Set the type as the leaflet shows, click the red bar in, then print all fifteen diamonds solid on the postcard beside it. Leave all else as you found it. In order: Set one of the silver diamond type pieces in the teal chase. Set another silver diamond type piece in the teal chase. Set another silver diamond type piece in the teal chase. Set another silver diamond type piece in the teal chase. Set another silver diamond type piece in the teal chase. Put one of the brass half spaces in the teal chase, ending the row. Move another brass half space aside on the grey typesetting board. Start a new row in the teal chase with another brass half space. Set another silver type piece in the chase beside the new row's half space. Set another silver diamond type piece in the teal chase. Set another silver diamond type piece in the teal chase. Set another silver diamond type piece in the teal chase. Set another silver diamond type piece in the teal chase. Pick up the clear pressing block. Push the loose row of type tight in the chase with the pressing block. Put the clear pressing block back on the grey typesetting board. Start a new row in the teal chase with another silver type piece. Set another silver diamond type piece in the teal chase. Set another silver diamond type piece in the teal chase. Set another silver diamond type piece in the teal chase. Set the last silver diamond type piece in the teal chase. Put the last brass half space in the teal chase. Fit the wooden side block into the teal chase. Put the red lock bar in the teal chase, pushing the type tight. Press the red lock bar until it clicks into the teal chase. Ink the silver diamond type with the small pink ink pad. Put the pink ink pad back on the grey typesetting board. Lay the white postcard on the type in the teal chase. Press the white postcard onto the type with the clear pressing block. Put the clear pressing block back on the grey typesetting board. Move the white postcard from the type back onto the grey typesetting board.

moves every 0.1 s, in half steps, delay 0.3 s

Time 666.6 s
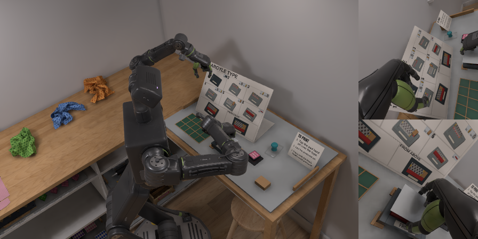C543 R522837571503600502578496562047t515505624i515591626m507543573r490540565l479539558e525779479 L499779635500600500401500510028t515483625i515424626m506456574r490460566l478461559e414770656

R556508394498498500500
R554512397
R554514397
R554518397
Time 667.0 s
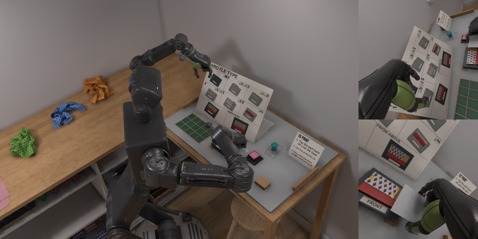C543 R532837552503600502578496562047t515505624i515591625m507543573r490540565l479539558e525777461 L499779634500600500401500510028t515483625i515424626m506456574r490460566l478461559e413770656

R553518401
R547518410498498500500
R539516424
R532514439
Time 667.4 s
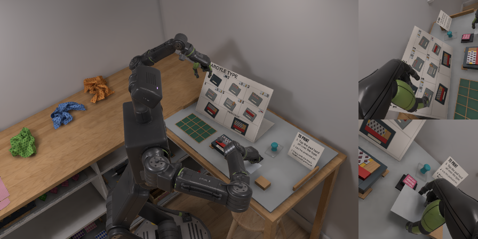C543 R545841528503600502578497563047t515505624i515591625m507543573r490540565l479539558e518775435 L499779634500600500401500510028t515483625i515424626m506456574r490460566l478461559e413770656

R524514453
R511514474
R502514489
R500510498
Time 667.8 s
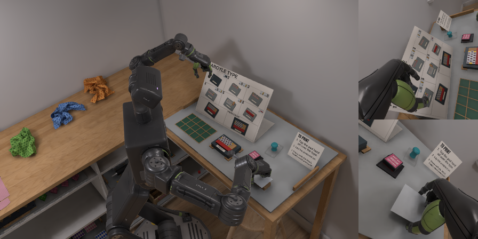C543 R553844514502600501577497563047t515505624i515591625m507543573r490540565l479539558e514775427 L499779634500600500401500510028t515483625i515424626m506456574r490460566l478461559e413770656

R500506498
R498502498
R498500498t500501500
Ri500499500
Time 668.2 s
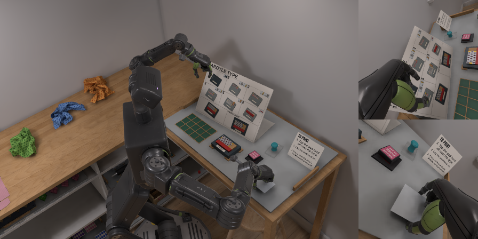C543 R554848511502600501577497563047t515505624i515591625m507543573r490540565l479539558e512776426 L499779634500600500401500510028t515483625i515424626m506456574r490460566l478461559e413770656

Rt500499500i500501500
Rt500496500i500504500
Rt500494500i500506500
Rt500494500i500503500
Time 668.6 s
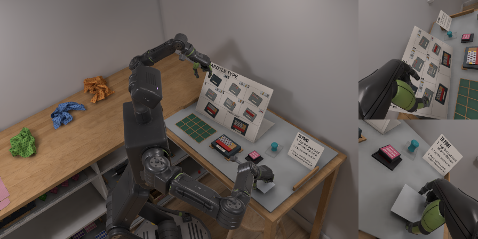C543 R554848511502600501577497563047t515505624i515591625m507543573r490540565l479539558e512776426 L499779634500600500401500510028t515483625i515424626m506456574r490460566l478461559e413770656

Rm500500501r500500501l500500501
hold
hold
hold
R497478496
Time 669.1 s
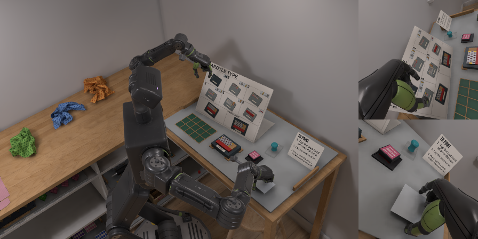C543 R554848511502600501577497563056t515498624i515596625m507543574r490540565l479539559e513776426 L499779634500600500401500510028t515483625i515424626m506456574r490460566l478461559e413770656

R495456495
R488436490
R479422484
R473412476e480452467
R473408476e476450470 Le498498500
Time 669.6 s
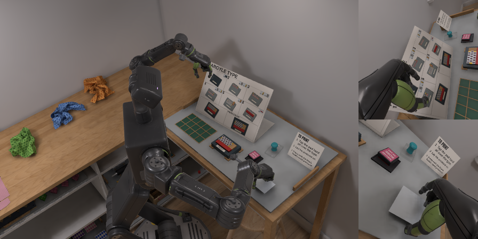C543 R554842511502600501577497563056t515498624i515596625m507543574r490540565l479539559e511772423 L499779634500600500401500510028t515483625i515424626m506456574r490460566l478461559e413770656

R476416478e477458476
R476432480e478468478
R479448484
R483462485
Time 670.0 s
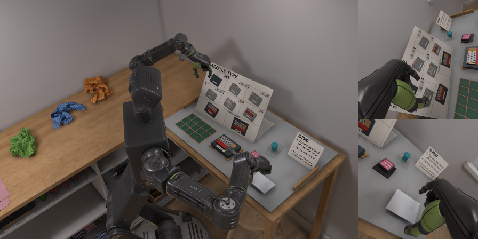C543 R549824506503600501577497563056t515498624i515596625m507543574r490540565l479539559e506762417 L499779634500600500401500510028t515483625i515424626m506456574r490460566l478461559e413770656

R488480490
R495492495
hold
hold
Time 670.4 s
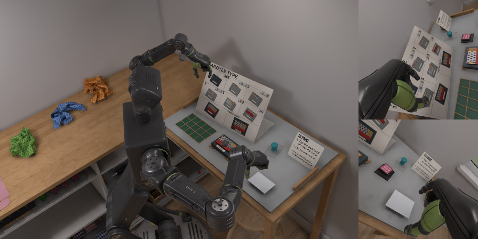C543 R545814503503600501577497563056t515498624i515596625m507543574r490540565l479539559e503759414 L499779634500600500401500510028t515483625i515424626m506456574r490460566l478461559e413770656

hold
hold
hold
hold
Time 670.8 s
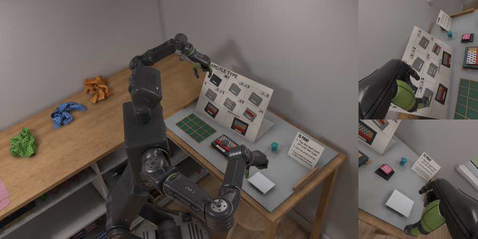C543 R545814503503600501577497563056t515498624i515596625m507543574r490540565l479539559e503759414 L499779634500600500401500510028t515483625i515424626m506456574r490460566l478461559e413770656

hold
hold
hold
hold
